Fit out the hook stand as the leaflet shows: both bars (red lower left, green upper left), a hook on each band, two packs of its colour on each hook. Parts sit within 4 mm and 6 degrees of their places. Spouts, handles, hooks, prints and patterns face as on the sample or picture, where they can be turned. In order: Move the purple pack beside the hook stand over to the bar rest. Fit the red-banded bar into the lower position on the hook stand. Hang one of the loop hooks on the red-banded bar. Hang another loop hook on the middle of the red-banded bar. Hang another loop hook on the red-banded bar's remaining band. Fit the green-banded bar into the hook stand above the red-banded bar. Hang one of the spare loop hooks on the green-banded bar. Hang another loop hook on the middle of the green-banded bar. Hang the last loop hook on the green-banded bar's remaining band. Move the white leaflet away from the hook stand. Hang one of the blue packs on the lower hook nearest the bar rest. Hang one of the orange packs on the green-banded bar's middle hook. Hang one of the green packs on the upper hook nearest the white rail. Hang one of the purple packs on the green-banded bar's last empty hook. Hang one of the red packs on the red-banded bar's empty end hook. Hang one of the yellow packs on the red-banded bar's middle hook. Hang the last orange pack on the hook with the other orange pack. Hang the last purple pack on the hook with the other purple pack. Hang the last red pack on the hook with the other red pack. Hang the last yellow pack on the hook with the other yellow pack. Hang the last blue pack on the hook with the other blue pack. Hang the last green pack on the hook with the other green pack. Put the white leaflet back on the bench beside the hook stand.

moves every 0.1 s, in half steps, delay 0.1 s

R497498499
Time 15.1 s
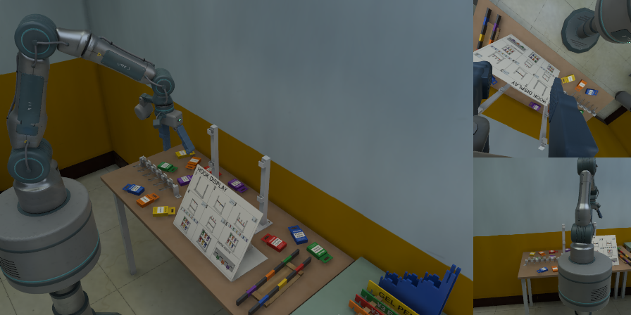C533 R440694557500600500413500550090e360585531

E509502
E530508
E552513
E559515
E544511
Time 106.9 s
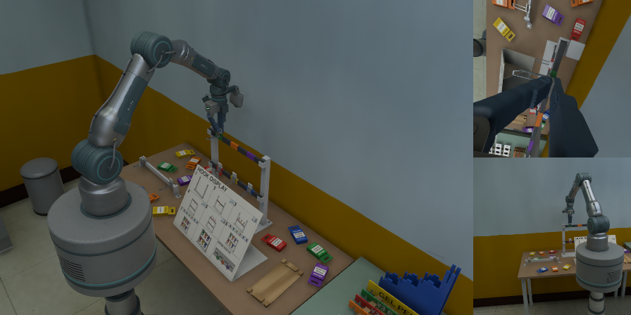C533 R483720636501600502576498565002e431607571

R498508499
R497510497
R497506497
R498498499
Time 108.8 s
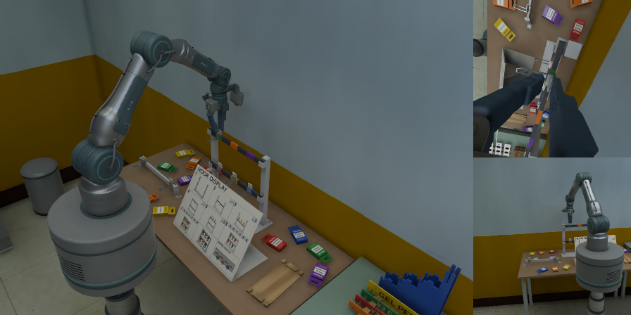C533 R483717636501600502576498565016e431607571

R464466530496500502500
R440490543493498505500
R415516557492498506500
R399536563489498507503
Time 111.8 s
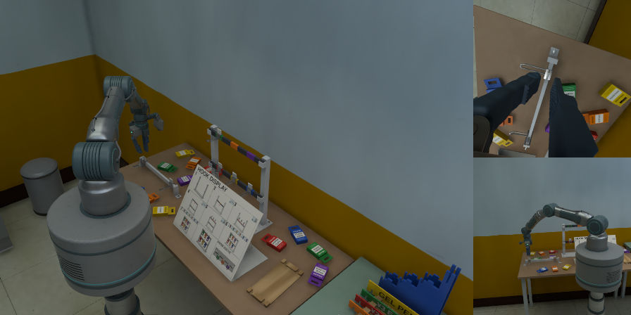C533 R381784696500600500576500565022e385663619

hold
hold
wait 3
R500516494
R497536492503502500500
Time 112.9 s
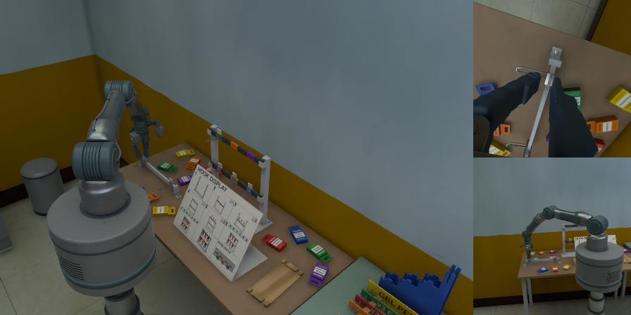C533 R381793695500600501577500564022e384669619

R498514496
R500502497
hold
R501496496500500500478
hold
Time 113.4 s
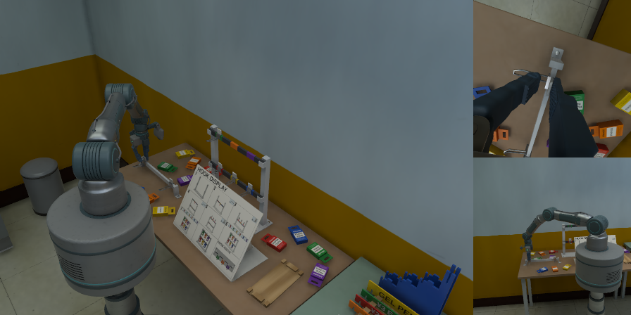C533 R380796695500600501577500564022e384672620

hold
hold
hold
hold
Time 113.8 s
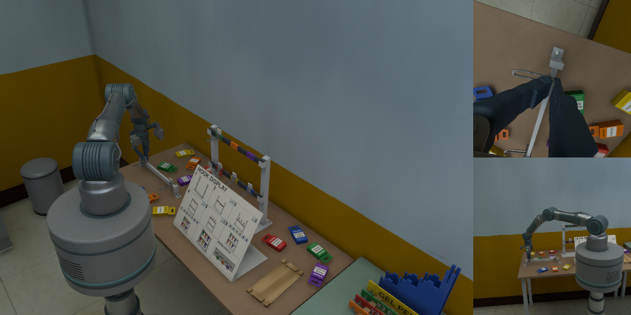C533 R380796695500600501577500564003e384672620

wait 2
R500480497502500501500
R501460498
R507442495
R516434487497500500500
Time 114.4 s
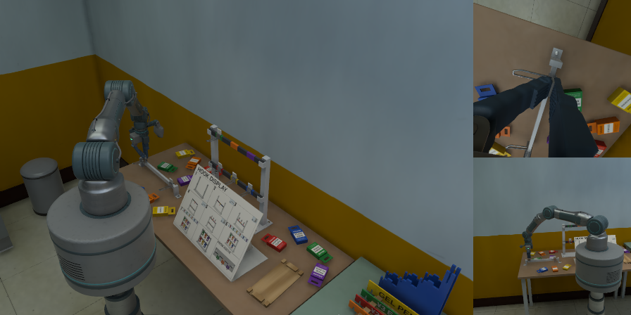C533 R380792695499600502577500564002e384668619

R537422474493498502500
R562414460487498503500
R582410449485498503500
R590414440483498504500
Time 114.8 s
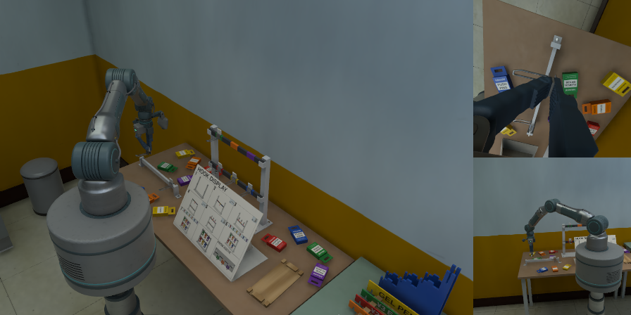C533 R390776689498600496576504565003e389655617

R594416436483498504500
R596418435485498505500
R599420435488498505500
R598420434489498506500
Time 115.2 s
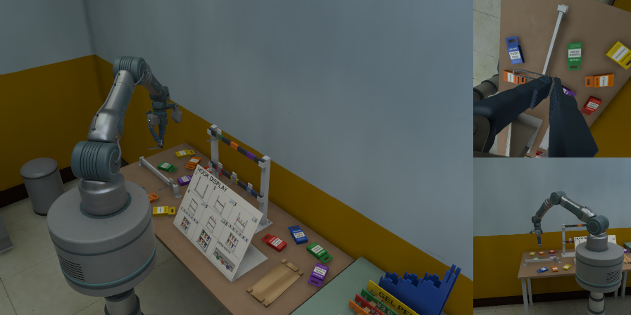C533 R409759677495599487575513565002e400641610

R597420433490500505500
R595420432493500505500
R597422431495500506500
R597422431
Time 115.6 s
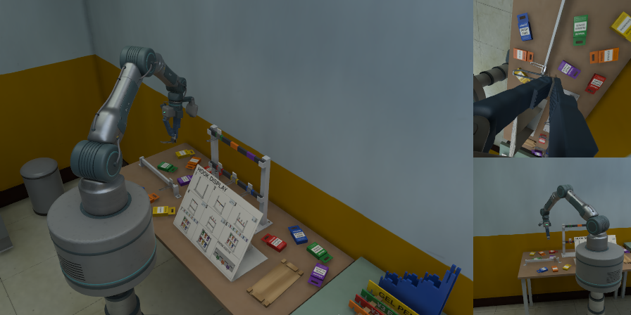C533 R429743664491598482574519565002e411628601

R596422433499500504500
R594422431500500503500
R594424429503500503500
R594426428504500501500
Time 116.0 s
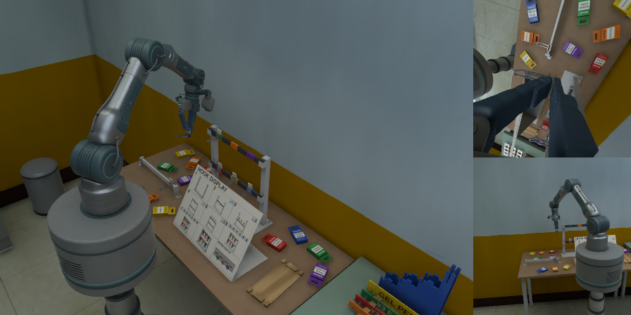C533 R449728651488598482573521565002e421618589

R595428427506500500500
R594434426505502497500
R596442423507502495500
R600452420507502493500
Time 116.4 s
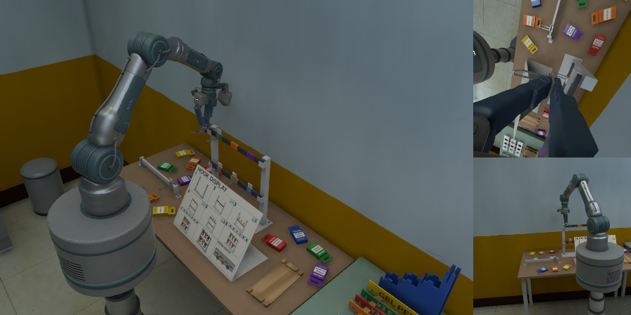C533 R469714636488598487574518565002e427608576

R606468422509502489500
R607482429512502486500
R597498443512502486500
R576512457509500487500
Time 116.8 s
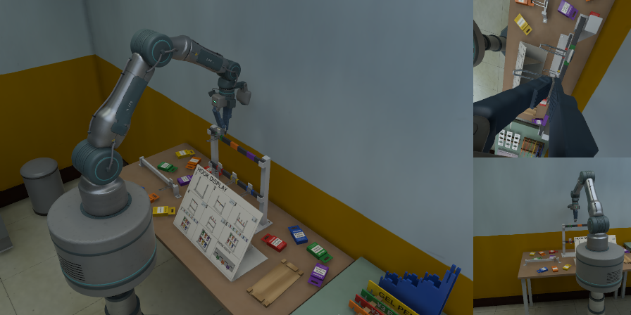C533 R491708620494600495576507565002e433604564

R546524476506500490500
R523528488504500493500
R508518497
R501506498501500498500
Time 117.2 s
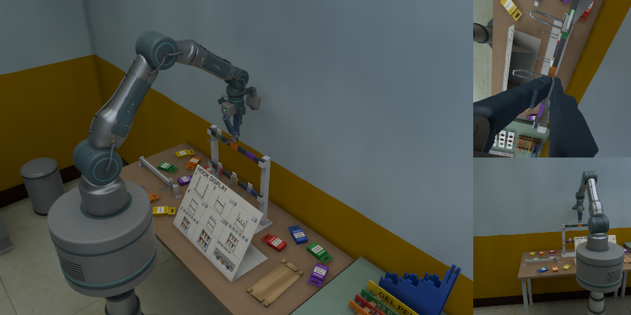C533 R501714616500600499576500565002e437604561

hold
hold
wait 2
R494498500
R492498501
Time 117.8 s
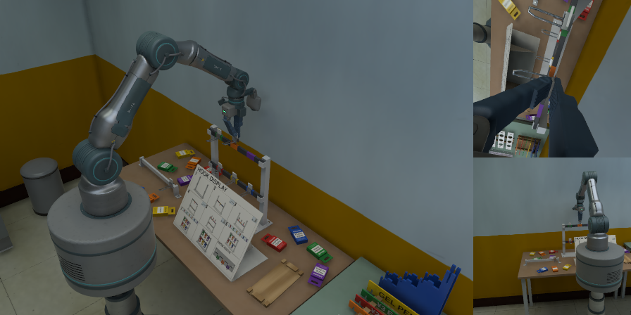C533 R501714616501600500576500565002e437605561

R492498501
R494496500
hold
hold
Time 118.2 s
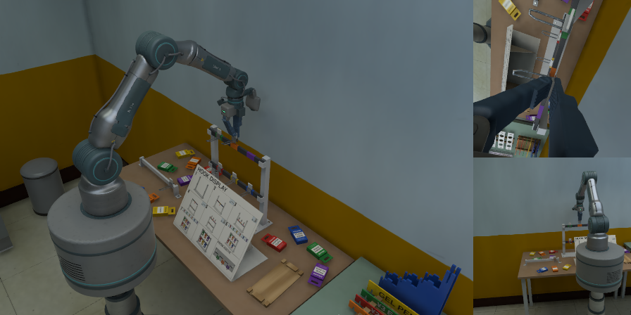C533 R501714616501600500576500565002e437604561

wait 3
R496500499501500498500
R496502499504500498500
R497504497504502498500
R497504497
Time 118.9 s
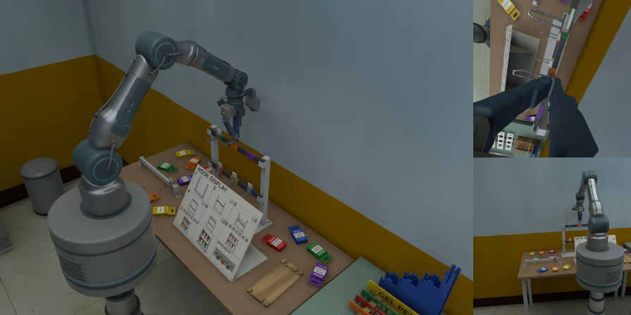C533 R500715616501600501576499565002e437604561

R496506499
R497508500
R497510500
R496508499
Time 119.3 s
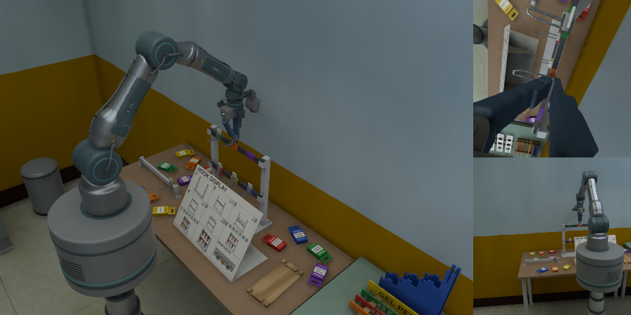C533 R500716616501600502577498564002e437604561

R496508499
R496508499
R497510497
R498508499
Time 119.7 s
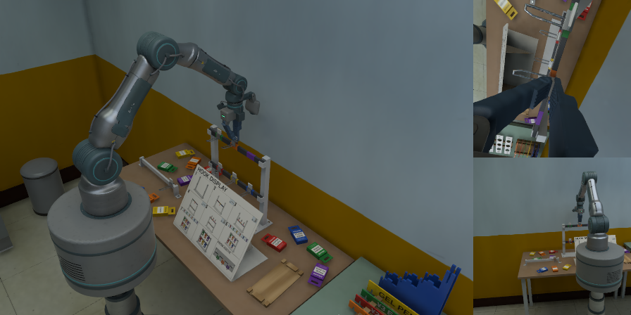C533 R500719616501600502577498564002e438605561

R498508499
R497508500
R496510499
R496506499
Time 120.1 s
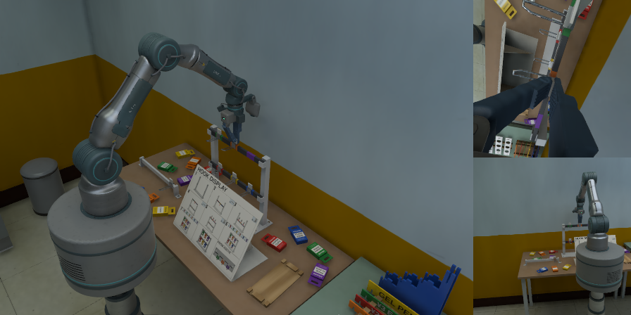C533 R501721616501600502577498564002e439606562

R496496499
hold
hold
hold
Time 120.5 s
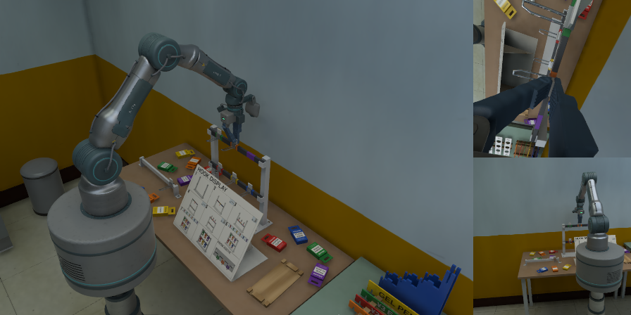C533 R501722616501600502577498564002e439606562

hold
hold
R498498499500500500510
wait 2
R496496499
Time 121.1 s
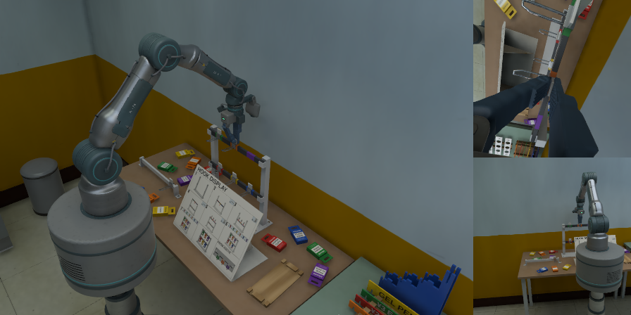C533 R501722616501600502577498564014e439606562

hold
hold
hold
R497480500
